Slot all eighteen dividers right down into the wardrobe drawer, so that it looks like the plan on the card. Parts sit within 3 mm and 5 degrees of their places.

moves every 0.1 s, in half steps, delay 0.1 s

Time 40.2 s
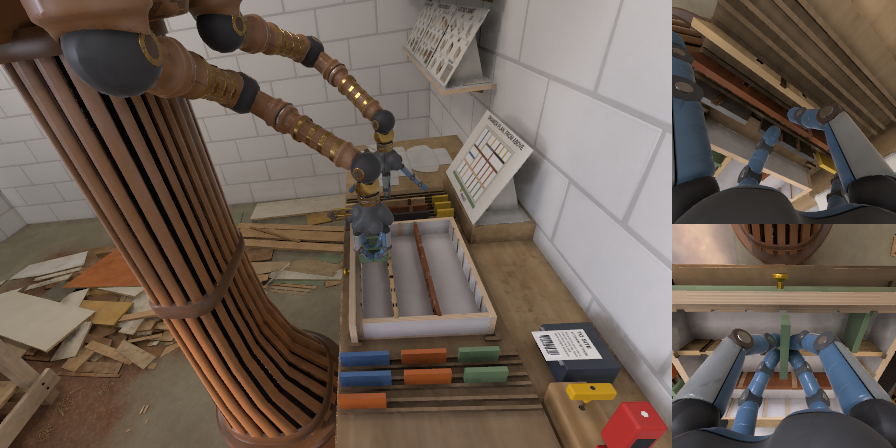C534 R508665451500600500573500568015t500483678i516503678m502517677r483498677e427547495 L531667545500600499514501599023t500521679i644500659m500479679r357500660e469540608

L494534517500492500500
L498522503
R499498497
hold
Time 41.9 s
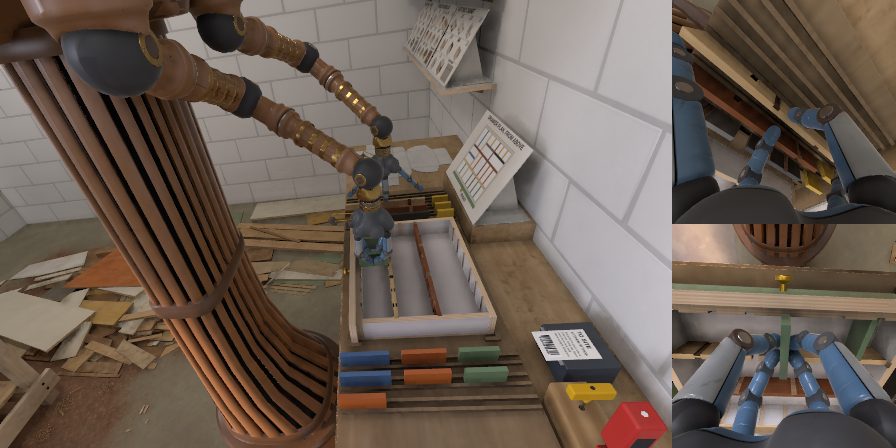C534 R508669451498600500571501570015t500483678i516503678m501517678r483498678e428550494 L529674551500600499505501600023t500521679i644500659m500479679r357500660e465544608

R498506496
R498502499
hold
hold
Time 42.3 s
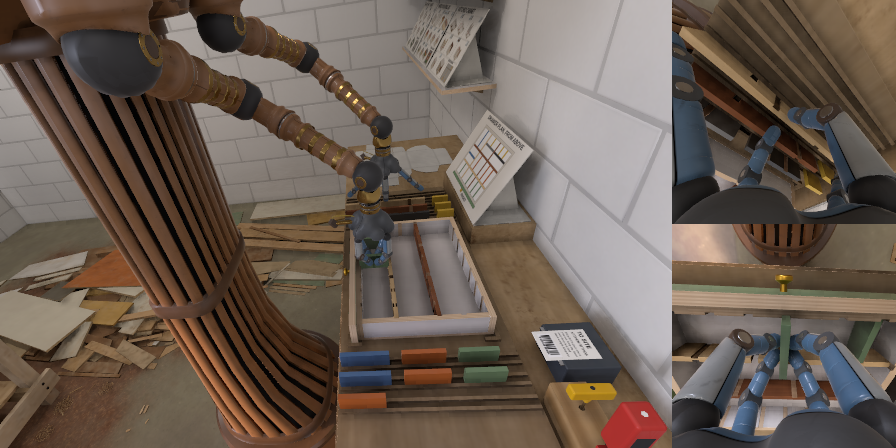C534 R508670451498600501571501570015t500483678i516503678m501517678r483498678e428551494 L529674551500600499505501600023t500521679i644500659m500479679r357500660e465544608

hold
R497514498 L497514498
R498530499 L495532497
R498538499e508516491 L495538497501498498500
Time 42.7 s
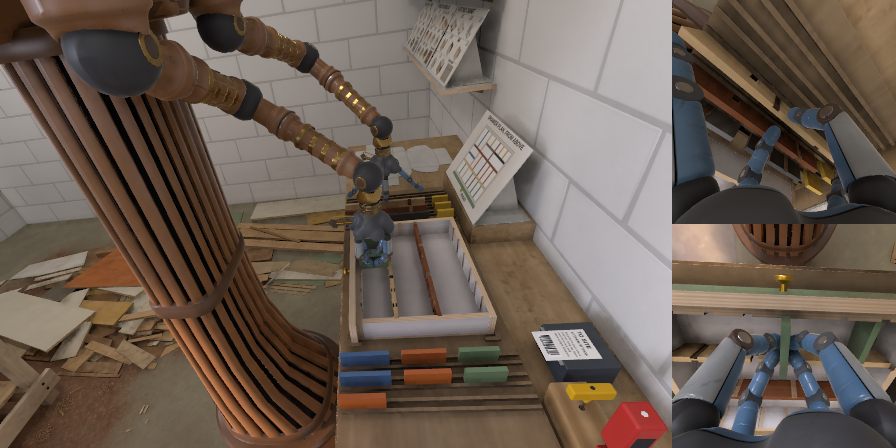C534 R508672451498600500571501570015t500483678i516503678m501517678r483498678e428552493 L529675551500600499505501600023t500521679i644500659m500479679r357500660e465545608

R498536499e508516491 L498534496
R498530499e505516491 L498520496
R498522499t501506497i493496497m496494497r506504497e503512495 Lt500497500i502500498m500504500r497500498
R497510498t500502499i498498499m498498499r502502499e502506497 L498500499t500494500i501500499m500506500
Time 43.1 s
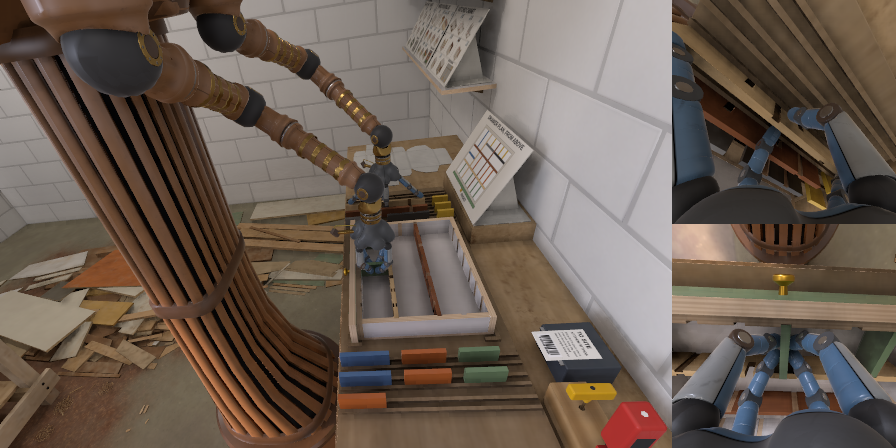C534 R508680451498600500571501570015t500483678i516503678m501517678r483498678e430556491 L529682551500600500504500600023t500521679i645500658m500479679r356500659e465550606

R497504498t500499500i501500500m500501500r499500500e501502498
Ri501499500m500501500 Lt500494500m500506500
R498496499i500499500m499500500r500501500 Lt500494500m500506500
R498476499i500499500m499500500r499501500 L499498497t500494499m500502499
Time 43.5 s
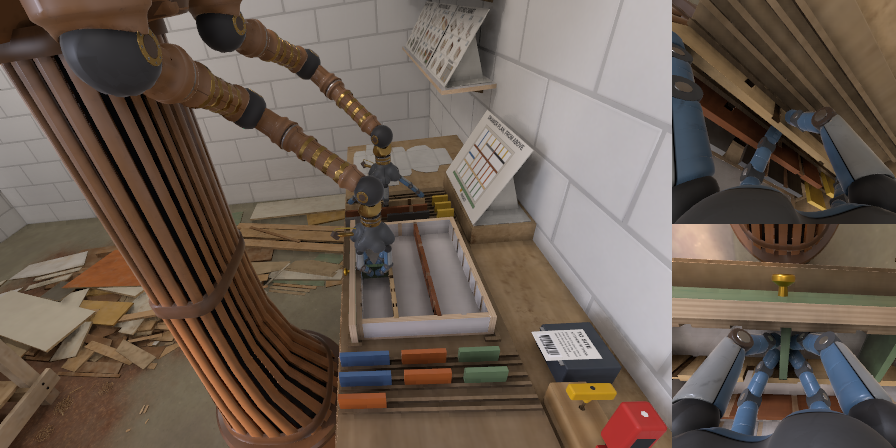C534 R508681451498600500571501570018t500481679i518504678m502519678r482497678e430557491 L529682551500600500504500600011t500515679i645500658m500484680r354500657e465550605

R500454496t500496500i504499500m499504500r496501500 Lt500494496m500511494r501500501
R511440478t500491500i510497500m498509500r491502500 Lt500483488i497500502m500528481r506500505
R526438457i511496500m498510500r491502501e529478506 Lt500473480i493500505m500542467r507500506
R542454432498502499500t500496500i508495499m497507500r495501501e555494494 Lt500471478i490500508m500544463r508499506
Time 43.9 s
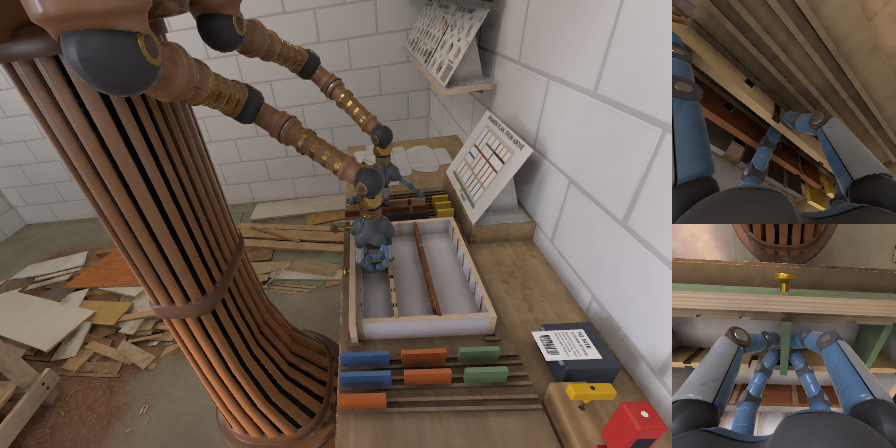C534 R509673449499600501571501570026t500477679i523504679m502523678r478499678e429553492 L529682551500600500504500600006t500512679i645500658m500486680r354501657e466550605

R553474413i502493498m496502500e571512480 Lt500471478i489500509
R558490409i498498499m499498500e580524469 Li488500510
R560496410i497500500e582528461 L498494499501500498500i487500510
R559498412501502498500i497501501m501497500e580528457 L498474499
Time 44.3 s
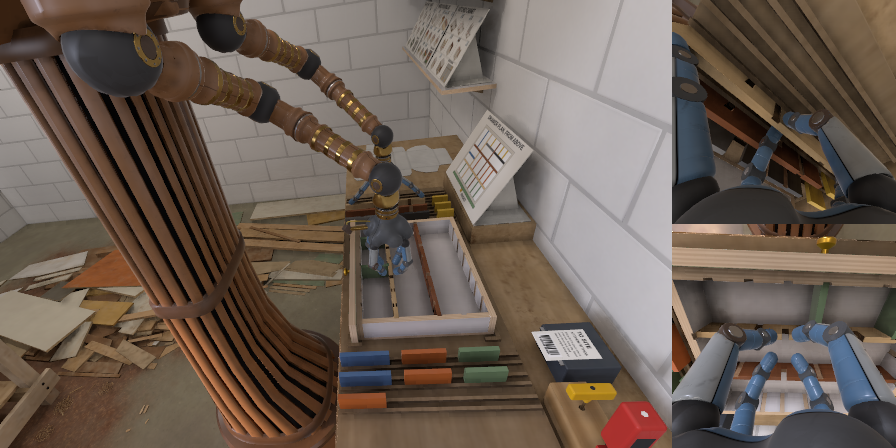C534 R520666433499600500572501570037t500473679i530499678m499530679r473500679e443554489 L529682551499600500504500600005t500511678i643500661m500487679r354500657e466550605

R557498410i498501501e578528452 L498450499i490500508r508500506
R557498410e578524449 L496428500i492500507
R558498409499502497500e578520445 L497416493
R558498409e578518442 L503420469i489500508r509500508
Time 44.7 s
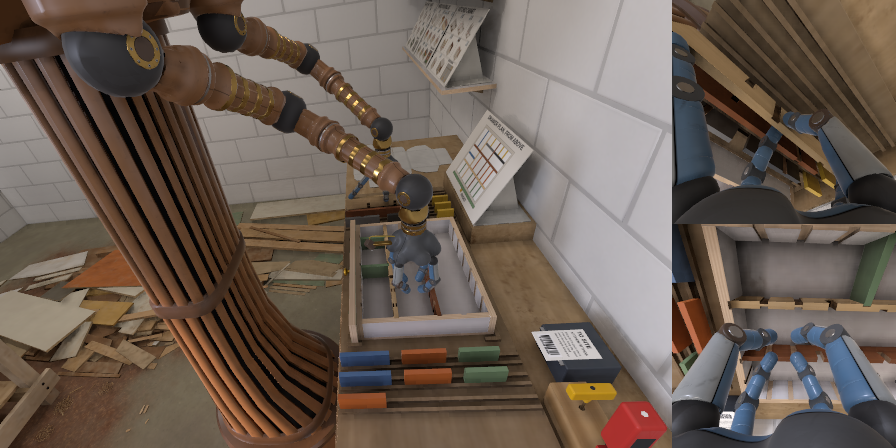C534 R534666414499600500572501569035t500473679i527500679m500527679r473500679e461560478 L529673551500600500504500600005t500511678i642500661m500487679r354500657e465544608

R558500409e575516438 L506432440
R560500410e571514433 L508458414i488500509e551496477
R560498410499502497500e568510431 L512478400r508500506
R557500410e564510429 L513492391
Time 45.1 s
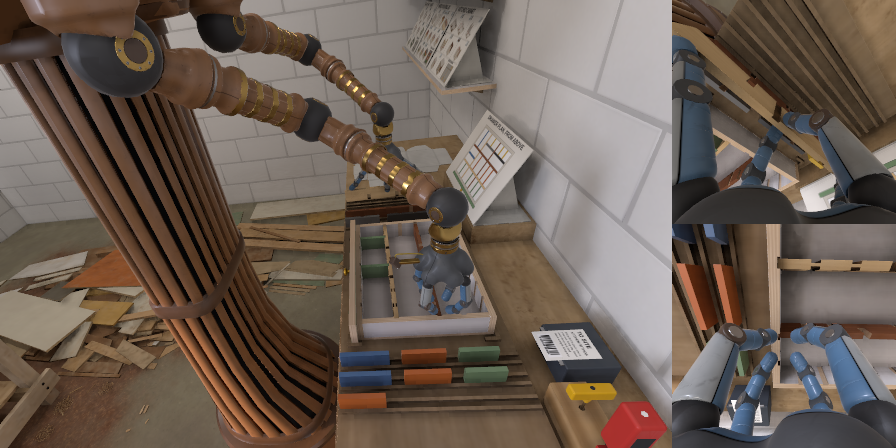C534 R547666395499600500573501569034t500473679i527500679m500527679r473500679e478564465 L531659540501600500504500600005t500511678i635500666m500487679r354500657e470538608

R556502415499502497500e561508427 L512496388
R547512426e553508429 L509498389i495500503r509500507
R537524438 L509498389
R522534464 L511498390
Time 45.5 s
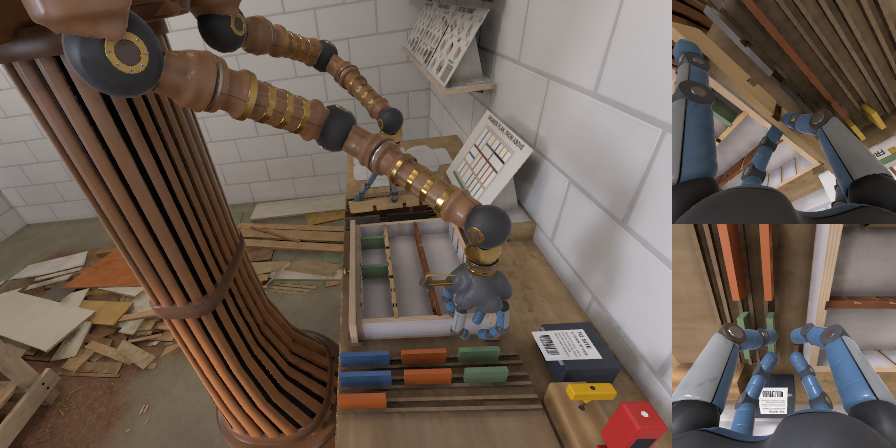C534 R559668376499600500574501568034t500473679i527500679m500527679r473500679e492565449 L534658516500600500504500600005t500511678i633500668m500487679r354500657e484545597

R507536485 L511496390
R501522498 L511498390
L512500392e560524417
L510504396
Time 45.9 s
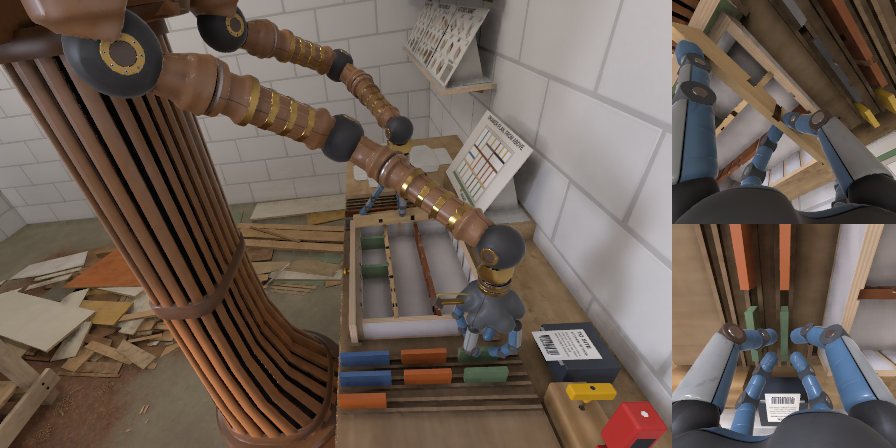C534 R563675371500600500574500568034t500473679i527500679m500527679r473500679e494569442 L537658492500600500504500600005t500511678i633500668m500487679r354500657e497553581

L509508407
L505520435
L502528466
L498518487
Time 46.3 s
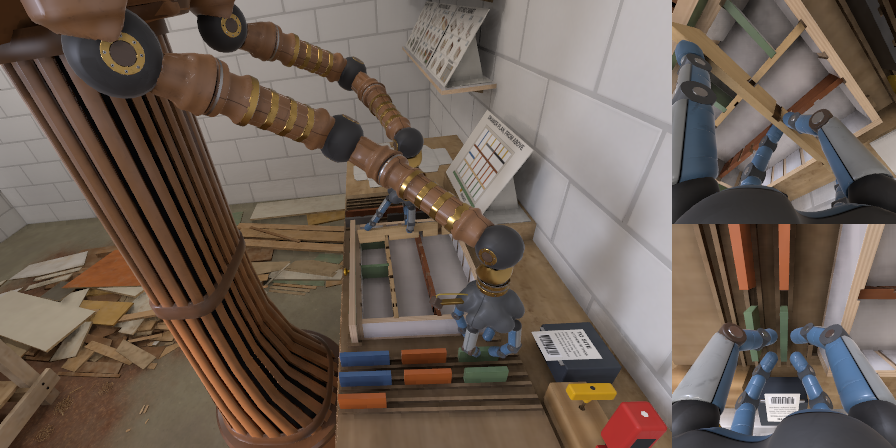C534 R563675371500600500574500568034t500473679i527500679m500527679r473500679e493569442 L540661473500600501504499600005t500511678i633500668m500487679r354500657e506558565

hold
L497498501
L498498499
Lt500472479m501544462
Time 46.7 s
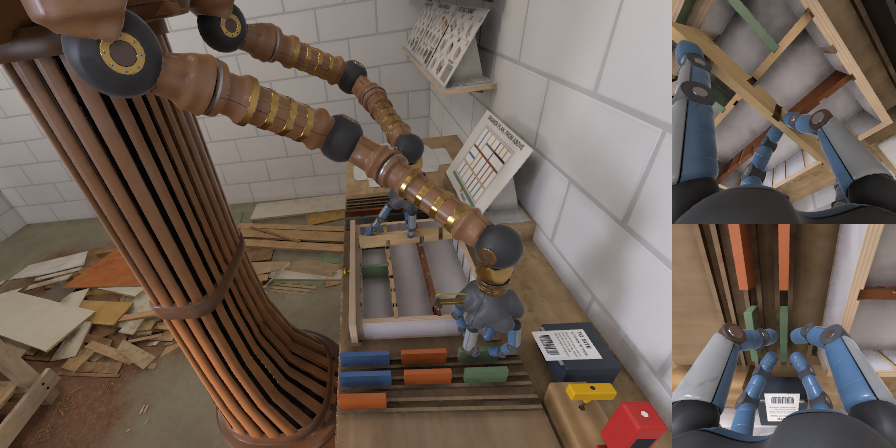C534 R563675372500600500574500568034t500473679i527500679m500527679r473500679e493569442 L540664471500600500504500600005t500511678i633500668m500487679r354500657e506560564

hold
L498498496
L498498496
hold
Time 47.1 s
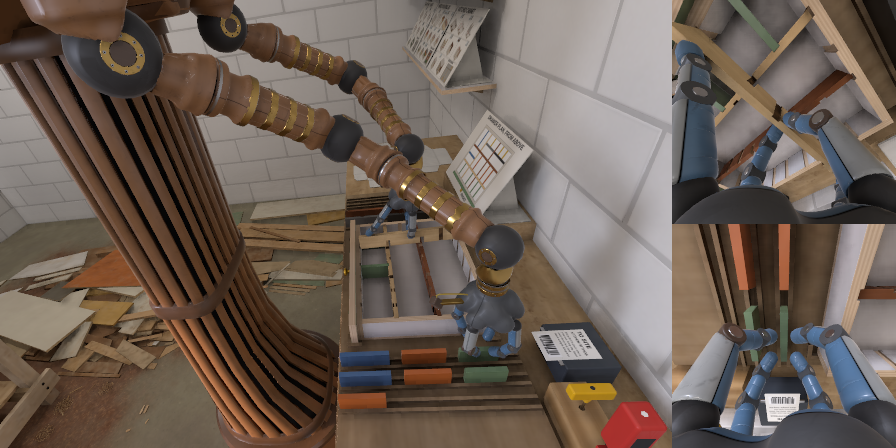C534 R563675371500600500574500568034t500473679i527500679m500527679r473500679e493569442 L540664471500600500504500600005t500511678i633500668m500487679r354500657e506560564

hold
L497492498498500503500
L497488498498500508500
L497490498499500506500
hold
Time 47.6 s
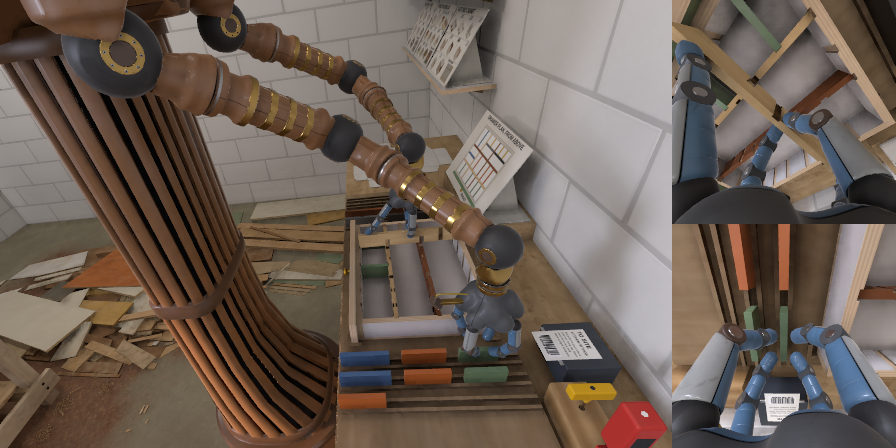C534 R563675372500600500574500568034t500473679i527500679m500527679r473500679e493569442 L540663471497600499504501600005t500511678i633500668m500487679r354500657e506559564

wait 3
L497500501
L496500502
hold
hold
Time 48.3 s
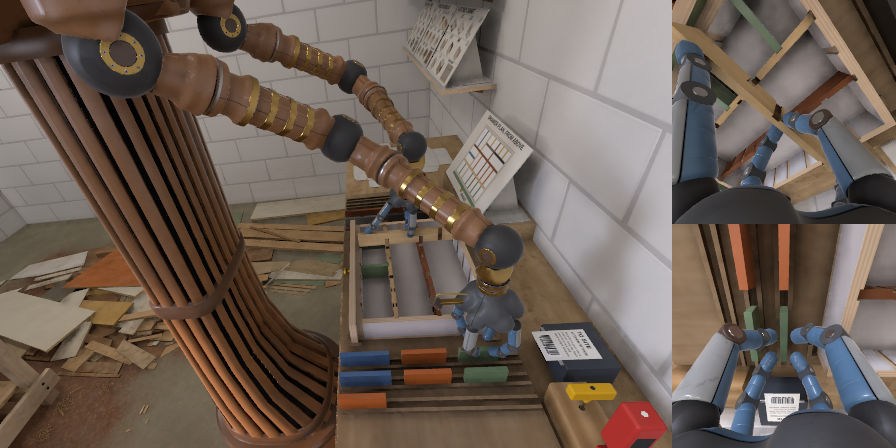C534 R563675372500600500574500568034t500473679i527500679m500527679r473500679e493569442 L539663471496600499504501600005t500511678i633500668m500487679r354500657e506559564

hold
L498500499
L498502499
L497504501
L498506499
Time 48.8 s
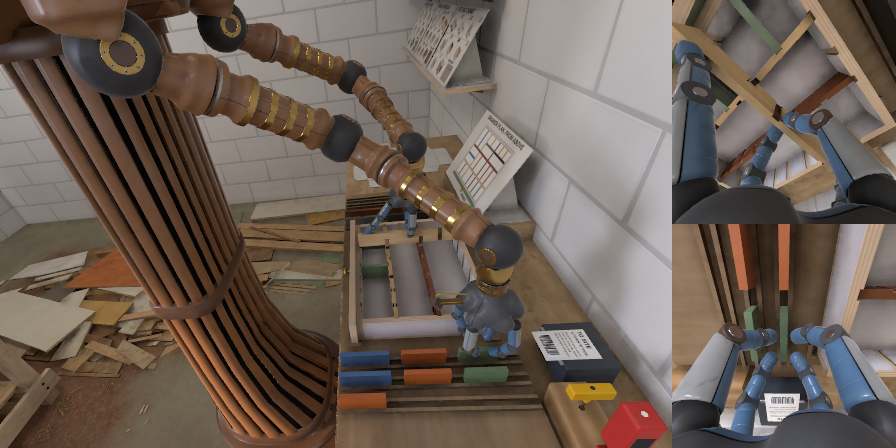C534 R563675372500600500574500568034t500473679i527500679m500527679r473500679e493569442 L539663471496600499504501600005t500511678i633500668m500487679r354500657e506560564

L497508498
L497510498
L497510498
L495514497
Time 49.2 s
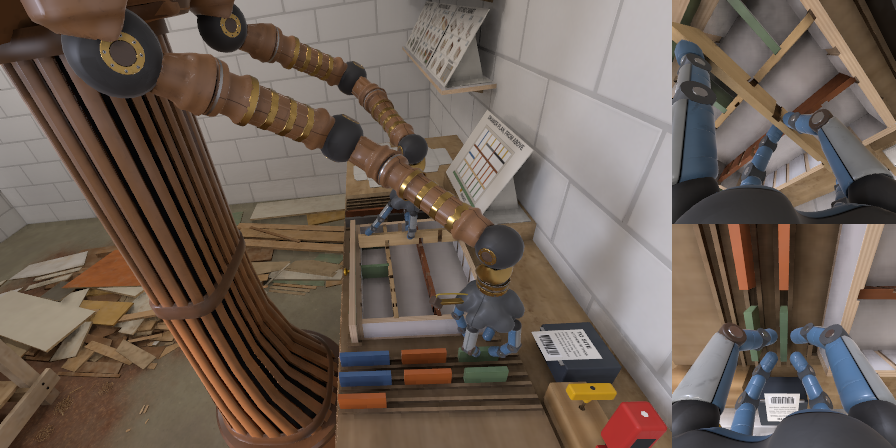C534 R563675372500600500574500568034t500473679i527500679m500527679r473500679e493569442 L540665471495600499504502600005t500511678i633500668m500487679r354500657e505560564

L494516499
L494516499
L494518499e499506497
L498498499500500500500t500471478m500543463r509500507e503500495
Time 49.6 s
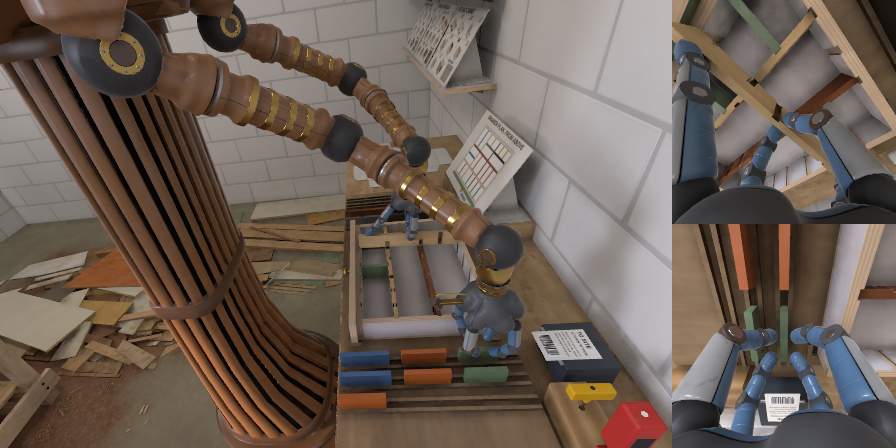C534 R563675371500600500574500568034t500473679i527500679m500527679r473500679e493569442 L540666471493600499504502600005t500511678i633500668m500487679r355500657e506561563

L494498499500500496500
hold
hold
L498498499
